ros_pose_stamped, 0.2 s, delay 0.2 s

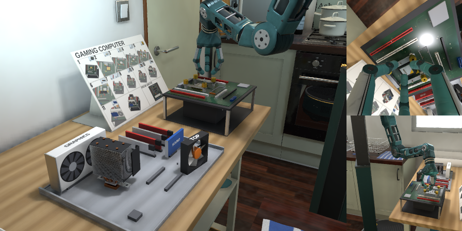R 294 -385 169, 0 0 -100, 4 100 0, 31, tips 0 -24 152, 20 12 153, -20 12 153. Base. Camera 431 759 488, 0 -91 -41, -100 0 0
pose: {position: {x: 0.2943, y: -0.3847, z: 0.1688}, orientation: {x: -0.022, y: -1.000, z: 0.000, w: 0.002}}
gripper: {position: 0.0307}
thumb: {thumb_x: 0.0000, thumb_y: -0.0241, thumb_z: 0.1524}
index: {index_x: 0.0202, index_y: 0.0117, index_z: 0.1528}
middle: {middle_x: -0.0204, middle_y: 0.0118, middle_z: 0.1528}
base: {forward: 0.0000, left: 0.0000, turn_left: 0.000}

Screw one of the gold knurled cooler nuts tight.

pose: {position: {x: 0.3284, y: -0.4075, z: 0.1798}, orientation: {x: 0.106, y: -0.994, z: -0.001, w: -0.001}}
gripper: {position: 0.0315}
thumb: {thumb_x: 0.0000, thumb_y: -0.0233, thumb_z: 0.1526}
index: {index_x: 0.0207, index_y: 0.0115, index_z: 0.1529}
middle: {middle_x: -0.0204, middle_y: 0.0124, middle_z: 0.1529}
base: {forward: 0.0001, left: 0.0000, turn_left: 0.000}
